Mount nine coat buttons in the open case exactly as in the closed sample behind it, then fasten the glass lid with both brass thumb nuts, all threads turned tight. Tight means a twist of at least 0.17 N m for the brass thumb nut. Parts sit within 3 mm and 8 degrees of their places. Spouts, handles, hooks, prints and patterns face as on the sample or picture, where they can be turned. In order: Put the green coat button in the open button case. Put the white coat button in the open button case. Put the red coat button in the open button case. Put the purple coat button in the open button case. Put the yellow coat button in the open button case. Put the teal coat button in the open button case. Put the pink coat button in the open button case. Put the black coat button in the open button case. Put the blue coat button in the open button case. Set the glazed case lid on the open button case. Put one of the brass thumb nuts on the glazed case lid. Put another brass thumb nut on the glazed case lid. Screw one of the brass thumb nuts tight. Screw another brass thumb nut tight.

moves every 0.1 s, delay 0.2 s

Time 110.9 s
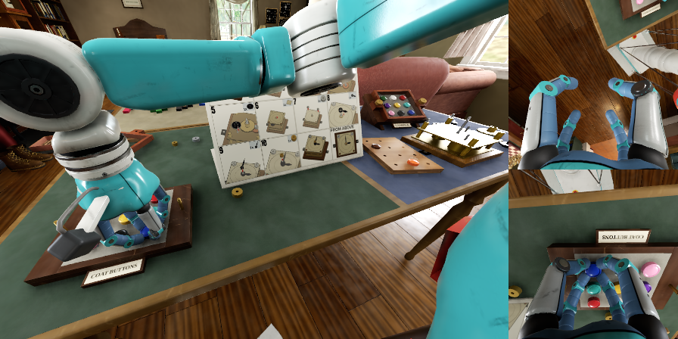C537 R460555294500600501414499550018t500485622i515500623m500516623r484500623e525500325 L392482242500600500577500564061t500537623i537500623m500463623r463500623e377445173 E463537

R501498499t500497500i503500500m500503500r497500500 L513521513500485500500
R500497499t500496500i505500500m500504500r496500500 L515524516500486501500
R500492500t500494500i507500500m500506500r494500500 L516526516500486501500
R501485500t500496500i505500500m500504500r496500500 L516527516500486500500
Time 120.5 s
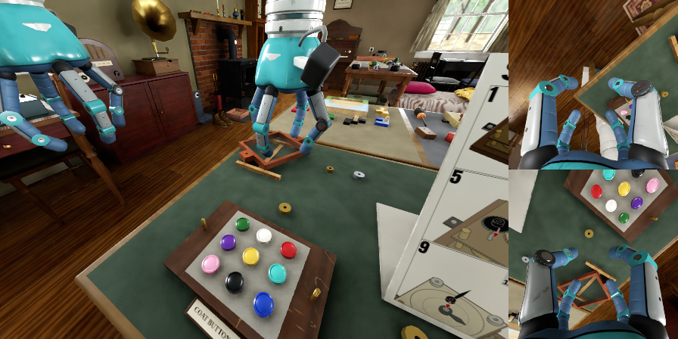C537 R516525319501600502421500562062t500462623i538500623m500538623r462500623e582442311 L449524312505600503543495590061t500537623i537500623m500463623r463500623e387468273 E490537

R523502548501491499500 L536519528503496497500
R524504548501491499500 L536519528503496497500
R523508547502491500500 L536519528503496497500
R522512546502491500500 L535519527503496498500
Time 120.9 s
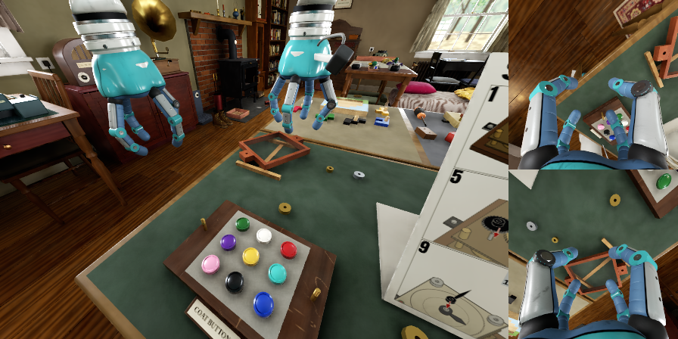C537 R526526341502600502414501551062t500462623i538500623m500538623r462500623e586446311 L465533325509599506538491592061t500537623i537500623m500463623r463500623e403474282 E490537

R522516545502491499500 L535519527502496498500
R521519544501491499500e490523504 L535519527503496497500
R520520542501492500500 L533518526503495497500
R518519538502492500500 L529516523503495497500
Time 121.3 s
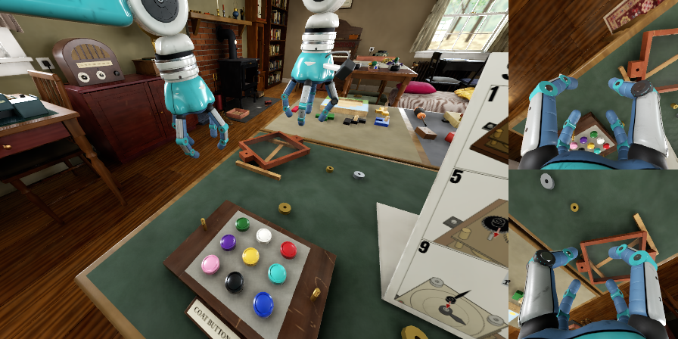C537 R536533361502600504408500539062t500462623i538500623m500538623r462500623e585456313 L480542337512599509532487594061t500537623i537500623m500463623r463500623e421480287 E490537

R514515528502491499500 L522512517503496498500
R509508518502492499500 L514506511503496498500
R504502508502495500500 L506501505
R501499502501498500500 L502499500
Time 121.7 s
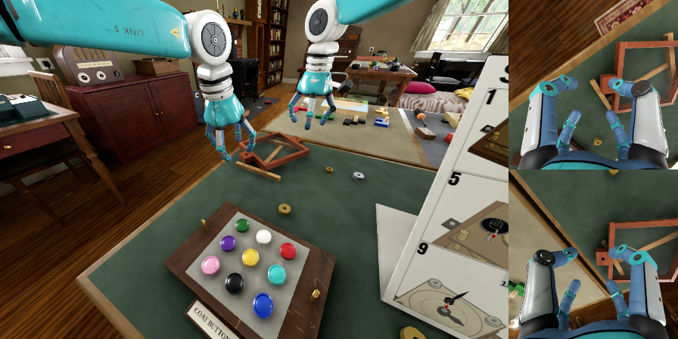C537 R543541376502600506404500527062t500462623i538500623m500538623r462500623e579466314 L492550346514598514525483595061t500537623i537500623m500463623r463500623e436484287 E490537

R500498500
hold
hold
Re497495501
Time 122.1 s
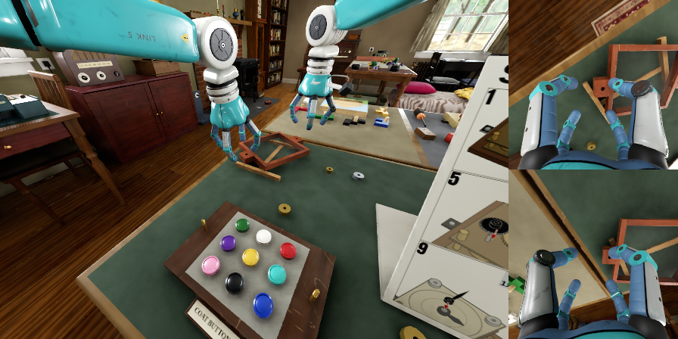C537 R544542377502600507403500525062t500462623i538500623m500538623r462500623e578467314 L493550347515598515523482595061t500537623i537500623m500463623r463500623e436484287 E490537

Re495489500
R500498499e494489500
R501498499e493491501 L500498500
Re492490500
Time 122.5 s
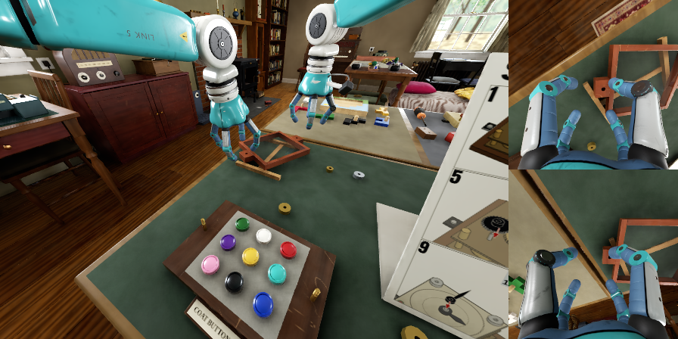C537 R544541377502600507403500525062t500462623i538500623m500538623r462500623e576463314 L493549347515598515523482595061t500537623i537500623m500463623r463500623e436484287 E490537

hold
hold
hold
hold
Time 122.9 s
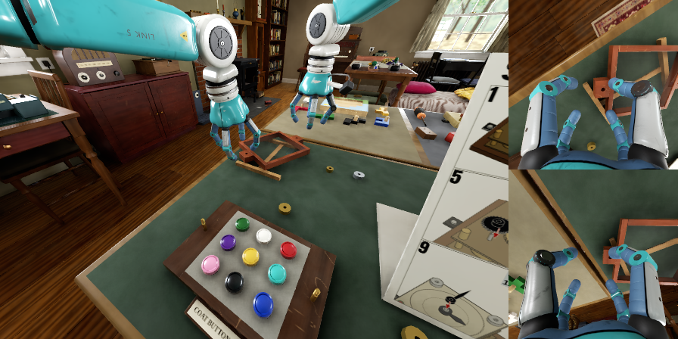C537 R544541377502600507403500525062t500462623i538500623m500538623r462500623e574460314 L493550347515598515523482595061t500537623i537500623m500463623r463500623e436484287 E490537

R498502502500501500500 L497500498
R497505504 L495502498
R497509503 L496504499500501500500
R499511501 L499505499
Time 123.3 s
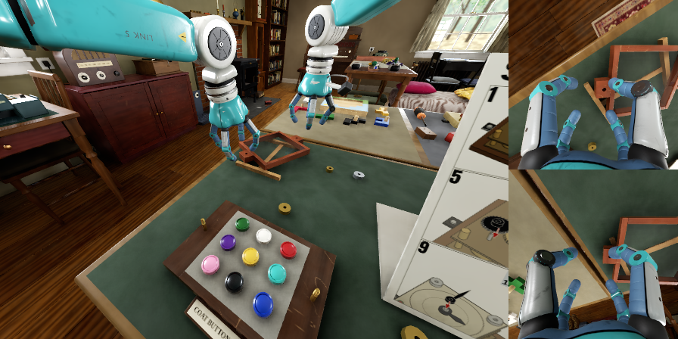C537 R543542378502600507403500525062t500462623i538500623m500538623r462500623e573463314 L492550347515598515523482595061t500537623i537500623m500463623r463500623e435484287 E490537

R501514499 L500505499
R500514499501500501500 L500506499
R500513499 L500507499
R500511499500500500500 L500508499
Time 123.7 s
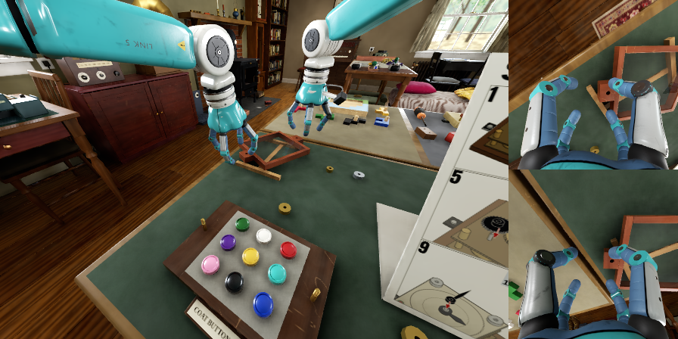C537 R543549379501600507403500525062t500462623i538500623m500538623r462500623e571468314 L491553347515598515524482595061t500537623i537500623m500463623r463500623e435486287 E490537

R500509499 L500508500
R500508499 L500508500
R499506499 L501507500
R499505498 L501506500
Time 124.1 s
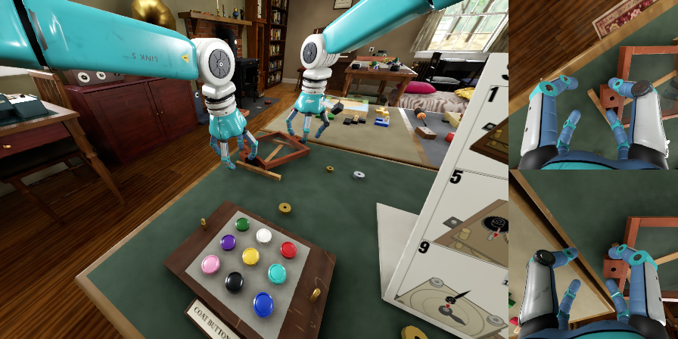C537 R543554379501600507403500526062t500462623i538500623m500538623r462500623e569473313 L491557347515598515524482595061t500537623i537500623m500463623r463500623e437488286 E490537

R499503498 L501503499
hold
hold
Rt500504500i496500500m500496500r504500500 Lt500496500i496500500m500504500r504500500
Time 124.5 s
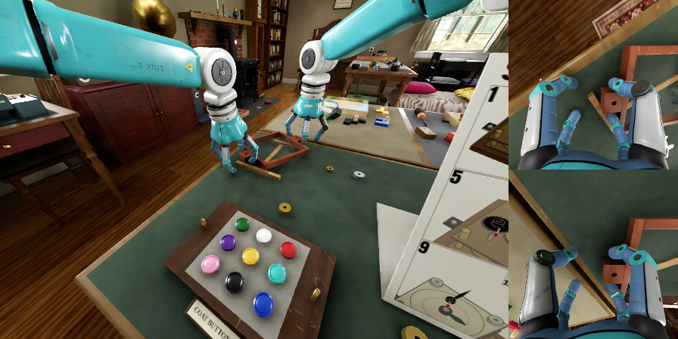C537 R542556378502600507403500526062t500462623i538500623m500538623r462500623e569474313 L492559347515598515524482595061t500537623i537500623m500463623r463500623e438489286 E490537

Ri495500500m500495500r505500500 Li495500500m500505500r505500500
Rt500505500m500495500r505500500 Lt500496500i495500500m500505500r505500500
Rt500505500i495500500m500495500r505500500 Lt500496500i495500500m500505500r505500500
Rt500504500i495500500m500495500r505500500 Lt500496500i495500500m500505500r505500500
Rt500501499i497500499m500496499r503500499 Lt500498500i496500499m500504499r504500499
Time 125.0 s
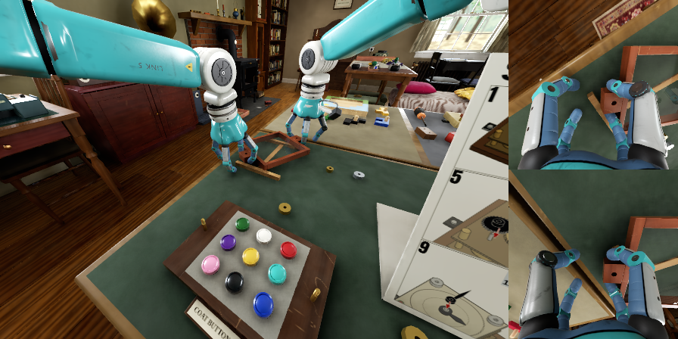C537 R542556378501600507403500526053t500467623i533500623m500533623r467500623e569474313 L492559347515598515524482595053t500533623i533500623m500467623r467500623e438489286 E490537

Rt500505498i489500497m500489497r510500497 Lt500492498i488500496m500512496r513500496
Rt500511496i481500493m500480493r517500493 Lt500485495i480500492m500520492r522500491
Rt500514495i476500490m500476490r521500491 Lt500483493i480500491m500520491r524500490
Rr514500493 Lt500482493i484500493m500516493r525500490
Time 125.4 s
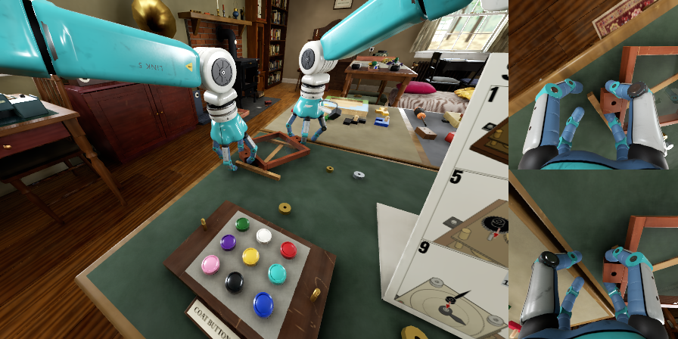C537 R542556378501600507403500525045t500472622i531500623m500531623r474500621e568474313 L492559347515598515524482595042t500531623i524500621m500476621r470500623e438489286 E490537

Rt500492504i499500501m500499501r487500506 Lt500485495i496500499m500504499r521500492
Lt500488497i505500504m500495504r517500495
Lt500491498i510500506m500490506r512500497
R501498500i497500500 Lt500493498i511500505m500489505r509500498
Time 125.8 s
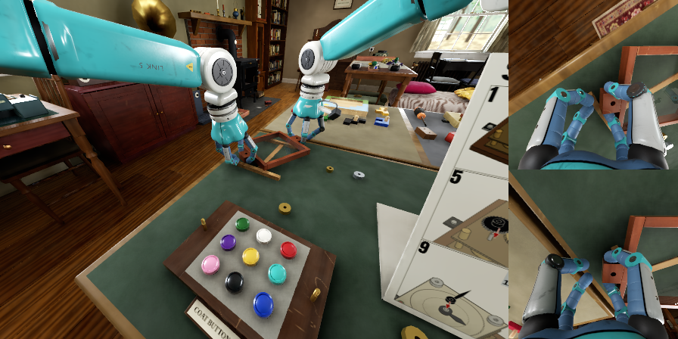C537 R542556378501600507403500525039t500478621i531500623m500531623r483500619e569474313 L492559347515598515524482595025t500530623i509500615m500491615r471500622e438489286 E490537

Ri496500499m500496499 Lt500495499i510500504m500490504r508500499
Ri495500499 Lt500496499i508500503m500492503r506500499
R500498499t500501500i496500499r501500500 L500498499t500497499i506500502m500494502r505500499
R500495499t500506498i490500497m500490496r508500497 L500495499t500497499i505500501m500495501r504500499
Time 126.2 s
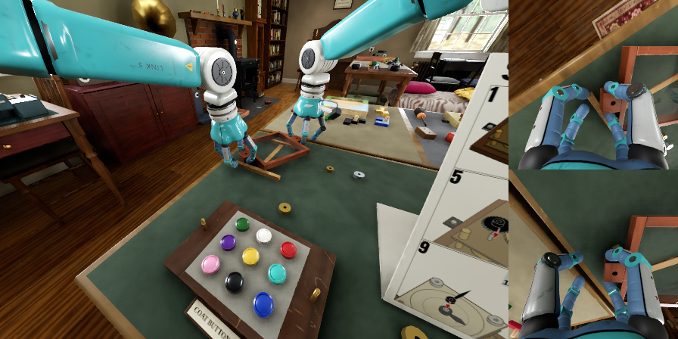C537 R542556379501600507403500526047t500471623i532500624m500532624r472500623e568474313 L492559347515598515524482595038t500531623i520500621m500480621r470500623e438489286 E490537

R500490499t500512496i482500494m500481493r517500494e501490501 L500490499t500497499
R501482499t500516494i474500489m500474489r523500490e504483502 L500482499t500497499r503500499
R501476497500501500500t500496502i496500500m500497500r495500502e508479502 L499476499t500495498i499500499m500501499r506500498
R499470490500505500500r487500505e514469501 L494471498500505500500t500492498i494500498m500506498r511500497
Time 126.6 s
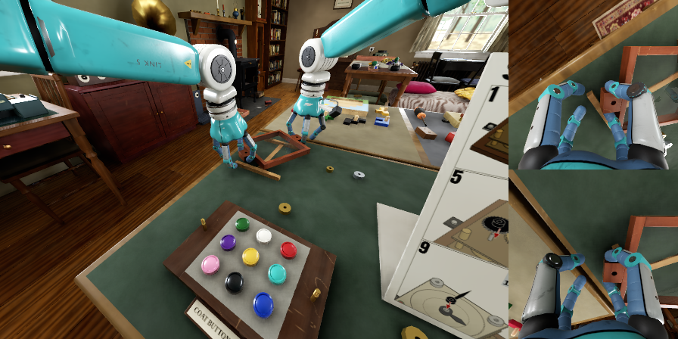C537 R542553378502600507403500525036t500480621i530500623m500529623r482500620e569470314 L492557347515598515524482595044t500531623i526500622m500474622r469500624e437487286 E490537

R496469480500510500500i495500500m500497500e517460500 L486469496500510500500t500489497i489500497m500511497r516500495
R489476468500512500500m500495499e514458496 L477476489500512499500t500487496i488500496m500512496r519500494
R483486458500512500500i493500498m500494499e507462495 L471486482500512500500t500489496i493500497m500507497r516500494
R480494454500512500500i492500498m500493499r499500500 L469494479500512500500t500492497i501500500m500499500r512500496
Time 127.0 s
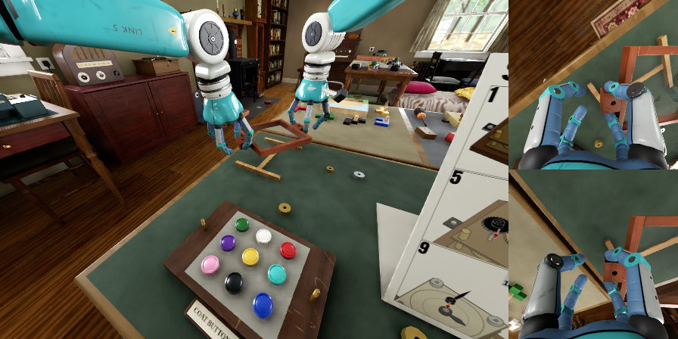C537 R540542373502600507406499535044t500474623i531500624m500531624r475500623e575455313 L488545346517598514533481592036t500530623i519500620m500481620r470500623e427481287 E490537

R479496455500513500500i491500498m500492499 L469497478500512500500t500494498i506500502m500494502r509500497
R478498454499513500500i491500498m500492498 L469499478500512500500t500495499i508500503m500492503r507500498
R477499454500512500500i490500497m500491498e489484496 L469499478500512500500t500496499i507500503m500493503r506500499
R477499454500512500500i490500497m500490497e486486496 L470499479499512500500t500497499i506500502m500494502r505500499
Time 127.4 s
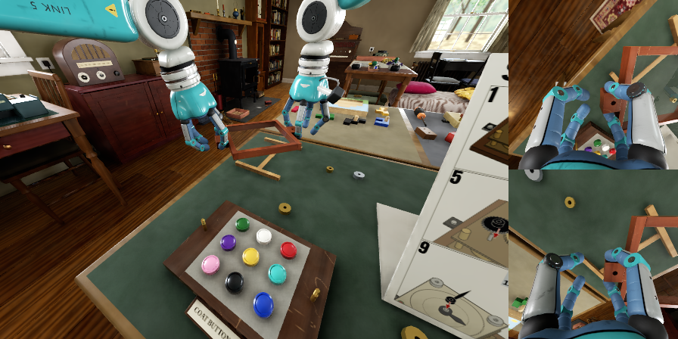C537 R531539354503600507414499551045t500473623i531500624m500531625r473500623e574442311 L475543337519598511549481585035t500531623i518500620m500482620r470500623e409481283 E490537

R476498453499512499500i489500497m500489497e481486495 L470499479499512500500r505500499
R475498453500512499500i489500496m500489496e475486494 L471499479500512500500i503500501m500497501r505500499
R475499453500512500500i488500496m500488496e471486492 L472499479500512500500t500494499i499500500m500501500r508500498
R475499455500512500500m500488496 L474498481500512500500t500491498i494500498m500506498r513500496
